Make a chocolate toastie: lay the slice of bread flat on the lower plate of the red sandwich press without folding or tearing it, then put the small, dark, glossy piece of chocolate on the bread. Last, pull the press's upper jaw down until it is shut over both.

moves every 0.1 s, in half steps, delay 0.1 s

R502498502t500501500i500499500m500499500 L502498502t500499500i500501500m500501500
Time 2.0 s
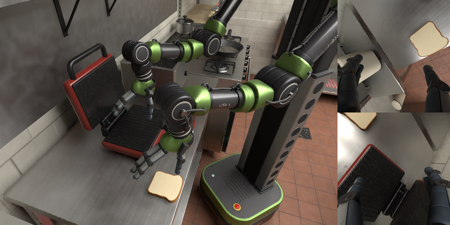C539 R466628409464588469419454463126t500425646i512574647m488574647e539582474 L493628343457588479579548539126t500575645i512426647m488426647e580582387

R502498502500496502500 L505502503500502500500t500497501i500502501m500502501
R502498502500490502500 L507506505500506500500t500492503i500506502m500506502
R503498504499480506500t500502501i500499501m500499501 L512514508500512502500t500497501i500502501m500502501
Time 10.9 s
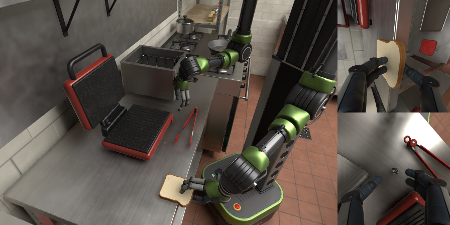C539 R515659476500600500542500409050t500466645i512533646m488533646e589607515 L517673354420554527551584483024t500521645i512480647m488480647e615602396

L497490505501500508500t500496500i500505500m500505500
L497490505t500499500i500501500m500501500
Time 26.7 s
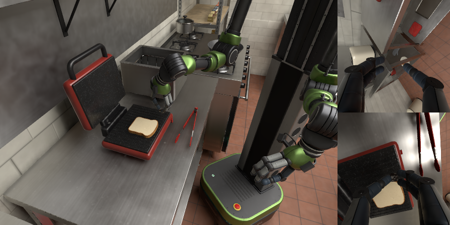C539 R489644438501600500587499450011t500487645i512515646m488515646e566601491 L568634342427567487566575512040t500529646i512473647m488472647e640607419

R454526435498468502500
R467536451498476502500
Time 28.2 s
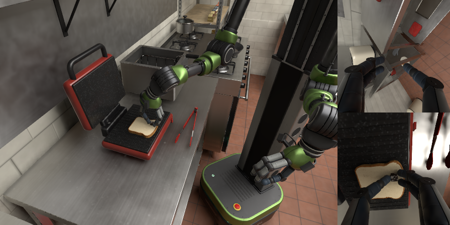C539 R481652426501600500595499468014t500485646i512516647m488516647e558596483 L568634342427567487566575512040t500529646i512473647m488472647e640607419

Rt500494500i500504500m500504500
hold
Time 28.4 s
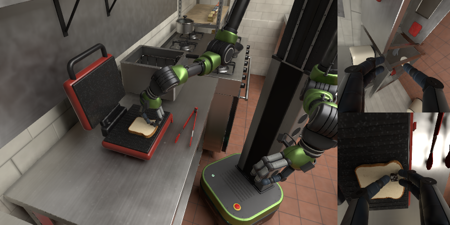C539 R481652426501600500595499468019t500482646i512519647m488519647e558596483 L568634342427567487566575512040t500529646i512473647m488472647e640607419

hold
hold
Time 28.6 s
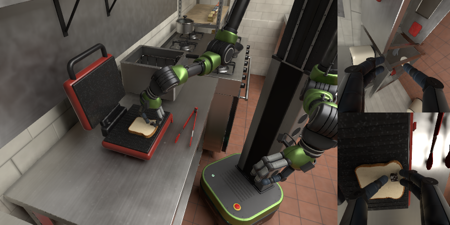C539 R481652426501600500595499468025t500479646i512520647m488520647e558596483 L568634342427567487566575512040t500529646i512473647m488472647e640607419

R502496502t500499500i500501500m500501500
R502482502
R500462502t500498500i500502500m500502500
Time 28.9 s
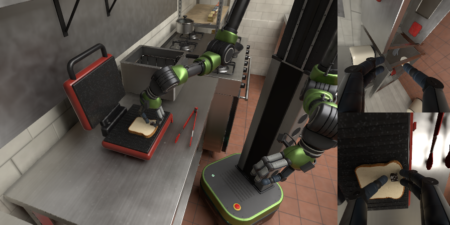C539 R481652426501600500595499468025t500478646i512521647m488521647e558596483 L568634342427567487566575512040t500529646i512473647m488472647e640607419

R494432503501500504500i500502500m500502500
R486408502501500508500t500498500i500502500m500502500
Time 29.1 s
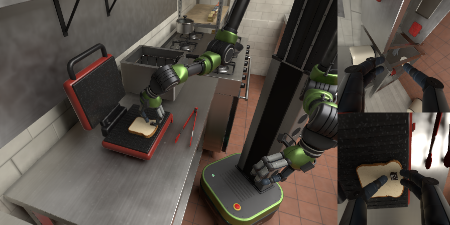C539 R481650426501600500595499468027t500477646i512521647m488521647e558596483 L568634342427567487566575512040t500529646i512473647m488472647e640607419

R470392501505500515500m500502500
R454386502508500521500t500498500i500502500m500502500
